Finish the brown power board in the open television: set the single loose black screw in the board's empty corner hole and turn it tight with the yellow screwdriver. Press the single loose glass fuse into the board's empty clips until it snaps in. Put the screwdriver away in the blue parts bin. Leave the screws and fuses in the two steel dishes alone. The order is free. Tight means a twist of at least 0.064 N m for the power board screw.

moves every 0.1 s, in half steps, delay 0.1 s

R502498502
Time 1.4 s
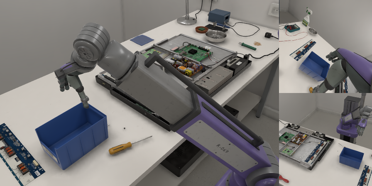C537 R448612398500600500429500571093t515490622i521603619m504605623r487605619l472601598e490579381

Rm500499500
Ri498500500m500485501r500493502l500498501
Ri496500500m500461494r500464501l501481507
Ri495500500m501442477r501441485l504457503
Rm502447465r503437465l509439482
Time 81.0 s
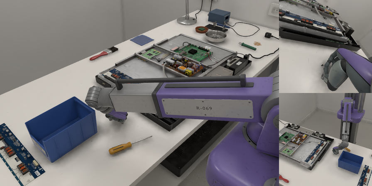C537 R468699466479596521593513533000t517540603i520552602m507533578r492530570l482531563e476641432

hold
hold
hold
hold
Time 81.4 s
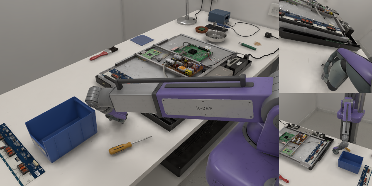C537 R468699466479596520593513533000t517540603i520552602m507533578r492530570l482531563e476641432

hold
hold
hold
hold
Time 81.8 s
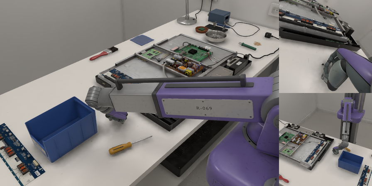C537 R468699466479596521593513533000t517540603i520552602m507533578r492530570l482531563e476641432

hold
hold
hold
hold
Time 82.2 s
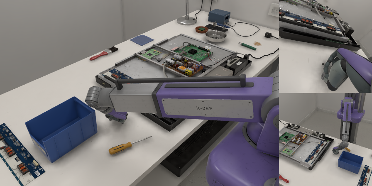C537 R468699466479596521593513533000t517540603i520552602m507533578r492530570l482531563e476641432

hold
hold
hold
hold
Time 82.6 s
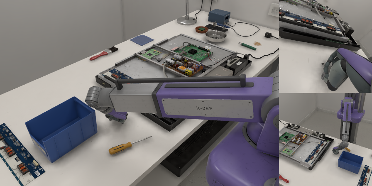C537 R468699466479596520593513533000t517540603i520552602m507533578r492530570l482531563e476641432

hold
hold
hold
hold
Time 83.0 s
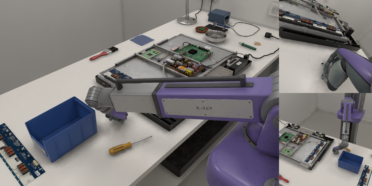C537 R468699466479596520593513533000t517540603i520552602m507533578r492530570l482531563e476641432

hold
hold
hold
hold
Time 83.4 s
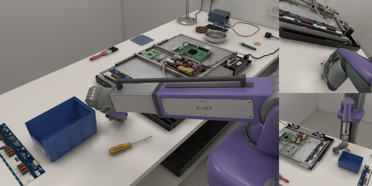C537 R468699466479596520593513533000t517540603i520552602m507533578r492530570l482531563e476641432

hold
hold
hold
hold
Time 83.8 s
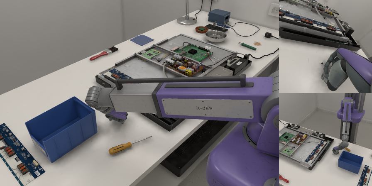C537 R468699466479596520593513533000t517540603i520552602m507533578r492530570l482531563e476641432

hold
hold
hold
hold
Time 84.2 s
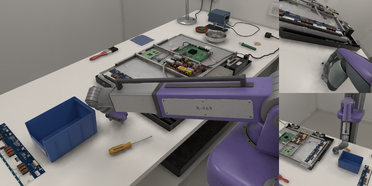C537 R468699466479596521593513533000t517540603i520552602m507533578r492530570l482531563e476641432

hold
hold
hold
hold
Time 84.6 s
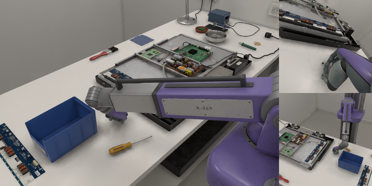C537 R468699466479596521593513533000t517540603i520552602m507533578r492530570l482531563e476641432

hold
hold
hold
hold
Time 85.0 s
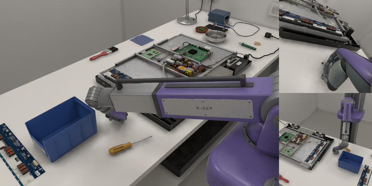C537 R468699466479596521593513533000t517540603i520552602m507533578r492530570l482531563e476641432

hold
hold
hold
hold
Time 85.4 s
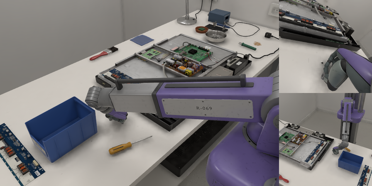C537 R468699466479596520593513533000t517540603i520552602m507533578r492530570l482531563e476641432

hold
hold
hold
hold
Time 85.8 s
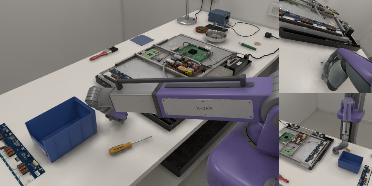C537 R468699466479596520593513533000t517540603i520552602m507533578r492530570l482531563e476641432

hold
hold
hold
hold
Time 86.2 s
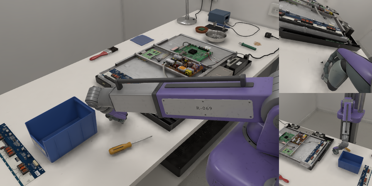C537 R468699466479596520593513533000t517540603i520552602m507533578r492530570l482531563e476641432

hold
hold
hold
hold
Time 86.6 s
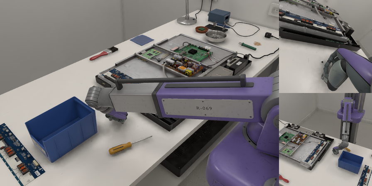C537 R468699466479596520593513533000t517540603i520552602m507533578r492530570l482531563e476641432

hold
hold
hold
hold
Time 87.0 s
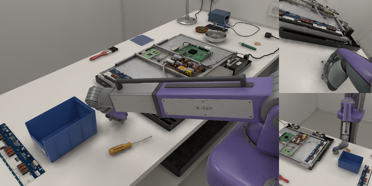C537 R468699466479596520593513533000t517540603i520552602m507533578r492530570l482531563e476641432

hold
hold
hold
hold
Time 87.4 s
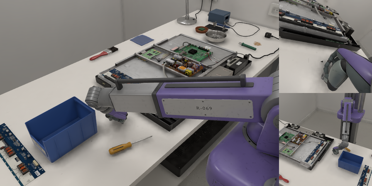C537 R468699466479596520593513533000t517540603i520552602m507533578r492530570l482531563e476641432

hold
hold
hold
hold
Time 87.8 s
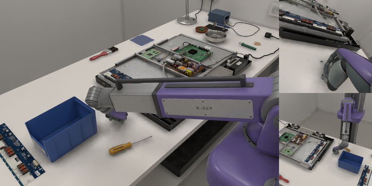C537 R468699466479596521593513533000t517540603i520552602m507533578r492530570l482531563e476641432

hold
hold
hold
hold
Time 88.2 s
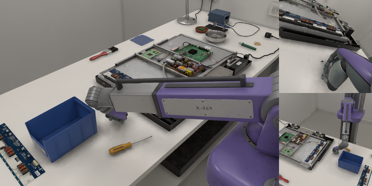C537 R468699466479596521593513533000t517540603i520552602m507533578r492530570l482531563e476641432

hold
hold
hold
hold
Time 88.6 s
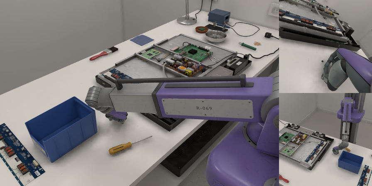C537 R468699466479596520593513533000t517540603i520552602m507533578r492530570l482531563e476641432

hold
hold
hold
hold
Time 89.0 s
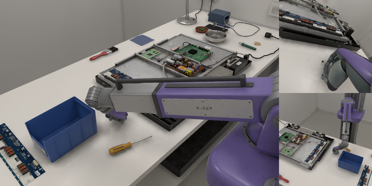C537 R468699466479596520593513533000t517540603i520552602m507533578r492530570l482531563e476641432

hold
hold
hold
hold
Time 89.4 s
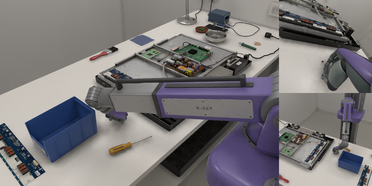C537 R468699466479596521593513533000t517540603i520552602m507533578r492530570l482531563e476641432

hold
hold
hold
hold
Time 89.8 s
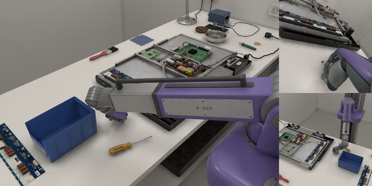C537 R468699466479596521593513533000t517540603i520552602m507533578r492530570l482531563e476641432

hold
hold
hold
hold
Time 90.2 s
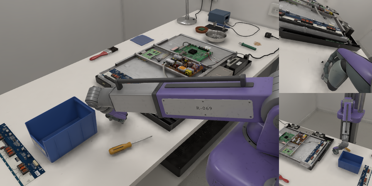C537 R468699466479596521593513533000t517540603i520552602m507533578r492530570l482531563e476641432

hold
hold
hold
hold
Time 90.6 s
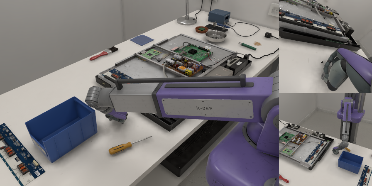C537 R468699466479596520593513533000t517540603i520552602m507533578r492530570l482531563e476641432

hold
hold
hold
hold
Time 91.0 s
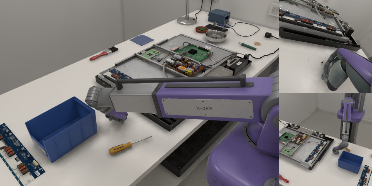C537 R468699466479596521593513533000t517540603i520552602m507533578r492530570l482531563e476641432

hold
hold
hold
hold
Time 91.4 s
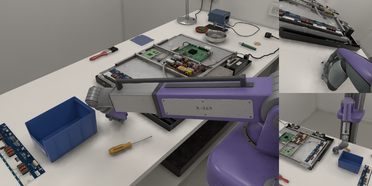C537 R468699466479596521593513533000t517540603i520552602m507533578r492530570l482531563e476641432

hold
hold
hold
hold
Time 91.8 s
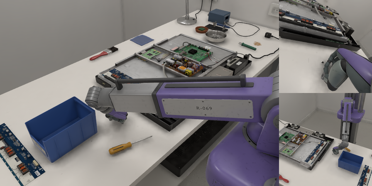C537 R468699466479596521593513533000t517540603i520552602m507533578r492530570l482531563e476641432

hold
hold
hold
hold
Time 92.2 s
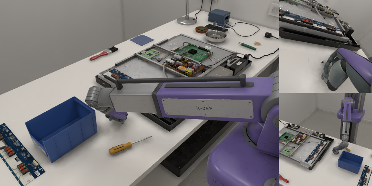C537 R468699466479596521593513533000t517540603i520552602m507533578r492530570l482531563e476641432

hold
hold
hold
R502480500
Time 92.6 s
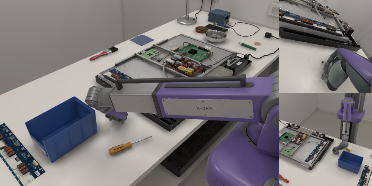C537 R468699466479596521593513533000t517540603i520552602m507533578r492530570l482531563e476641432

R502462500
R504460501
R502470502
hold
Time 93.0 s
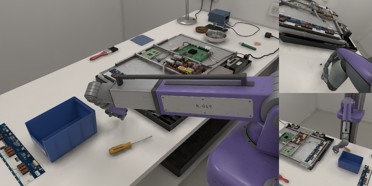C537 R468692466479596520593513533000t517540603i520552602m507533578r492530570l482531563e476635432

R502494500
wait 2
Ri500498500
Rt501498504i499502505r499500500
Rt500485514i496520517m500501503r499500501l501500502
Rt495467519i494540518m500501505r500501503l501501502
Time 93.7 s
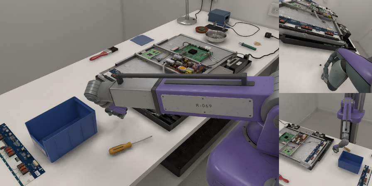C537 R468691465479596520593513533000t518539605i519553605m507533578r492530570l482531563e476635432

Rt499456515i497543512m499502507r500501503l500501506
Rt500465507i499534501m499502506r500501503l500501506
Rt502479500i501517497r499501503l500501506
Rt501491499m500501502r499501503l500501502
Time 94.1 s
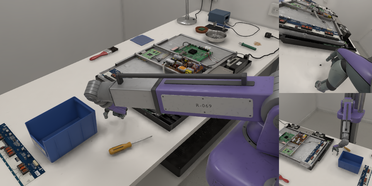C537 R468691465479596520593513533056t516496623i515599620m506536585r492531575l482531568e476635432

Rt498496499l500501502
Rt498500500i500498501r500500502
R503498503502492502500t499505500i500495502
R505496505504484501500t500509500i500492502
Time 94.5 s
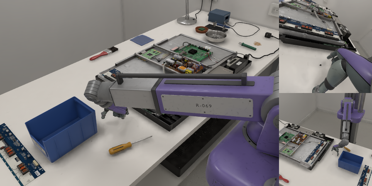C537 R468691466479595521593513535062t515492622i515601619m506536587r491532578l481532570e477635432

R509496506508474500500t500511500i500491503
R510494508510468500500t500511500i500490502
R510494508513464501500t500511500
R512494508513464501500t500511500i500492501
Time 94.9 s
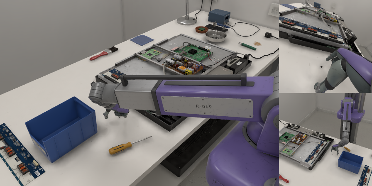C537 R469691467475594522584511553045t515503622i515591622m506536587r491531579l481532570e484635428

R512496510513462501500t500509500i500492501
R510494510511464502500t500507500i500490501
R510496508511464502500t500505500i500489501
R510498508513464501500t500504500i500489500
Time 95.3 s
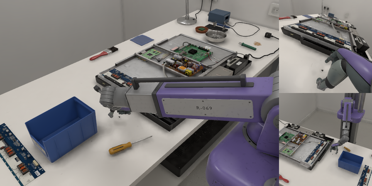C537 R471690469467592521564505577028t515514622i516579623m506536587r491531579l481532570e494636425

R508498507511468502500t499504500i499491500
R507500505508476500500t500506500
R507514505504486501500t500507500i500494500
R505522505t500507499i501492499
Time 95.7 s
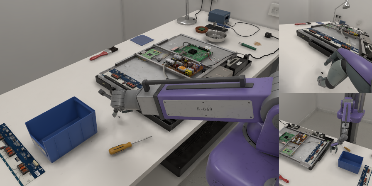C537 R472691470463591520549500587018t515521622i515570623m506536587r491531579l481532570e501639424

R503516503t500508499
R502506502500500500500t500509500
Rt500503500i499500500
Rt500503500
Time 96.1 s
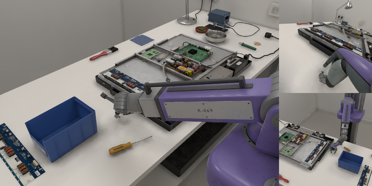C537 R472693471463591520548500587005t515529622i516564622m506536587r491531579l481532570e502641424

Rt500504500i500501500
Rt500504500i500499500
hold
hold
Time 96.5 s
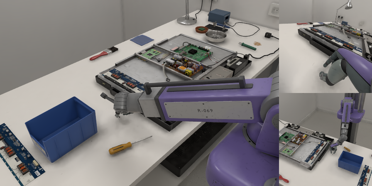C537 R472693471463591520549500587003t515533622i516564622m506536587r491531579l481532570e501641424

Ri500498500
Rt500508498i501494499m500500499r500500498l501500500
Rt499500500i500499500m500500501r500500499l501500501
Rt500499500m500500501
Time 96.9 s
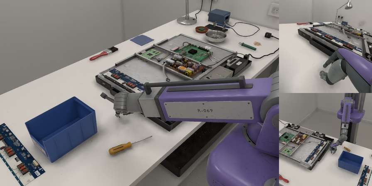C537 R472693471463591520549500587000t515536621i516560622m506536587r491532578l482532570e501641424

Rm500500501
hold
hold
R502502500
R502506500
